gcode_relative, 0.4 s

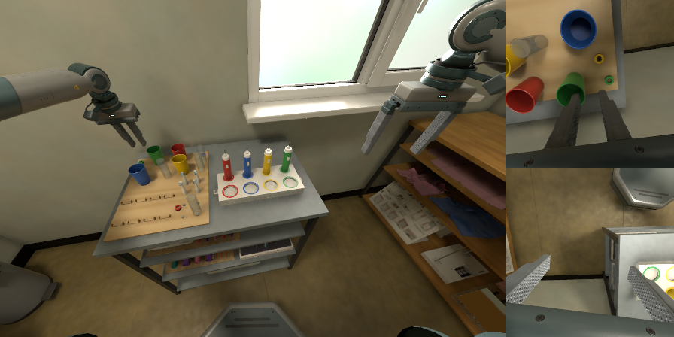R 497 -387 1039, 0 0 -100, 0 100 0, 128. L 711 462 914, 17 1 -99, -16 99 -1, 31. Base. Camera 137 -1 1323, 71 -1 -70, -2 -100 0

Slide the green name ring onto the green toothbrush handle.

T1 G91 G1 X0.1 Y0.3 Z0.1
T2 G91 G1 X8.4 Y28.6 Z-59.5 A-0.8 B7.1 C1.1 S30.7
